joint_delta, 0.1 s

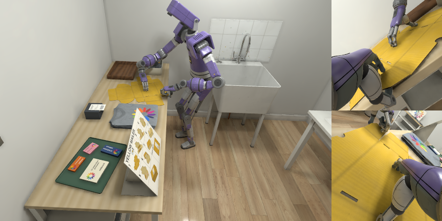R joints 54 26 -45 79 73 -70 -64, 465 -65 798, 2 0 -100, -1 100 0, 96, tips 15 -36 106, 21 130 106, 4 132 107, -13 130 105. L joints -7 46 -23 126 -3 -28 34, 331 155 809, 30 -13 -95, -86 40 -33, 25, tips 17 -19 106, 17 -74 108, 6 -44 74, -10 -40 66. Torso joints 478. Base. Camera 807 1618 1796, -25 -76 -60, -95 30 3

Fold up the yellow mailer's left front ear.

R510490478488463492528500t500501501i500500500m498487508r500500500 L492429501519456434499499t501499500i500500500m500500500r500500500 B500500500
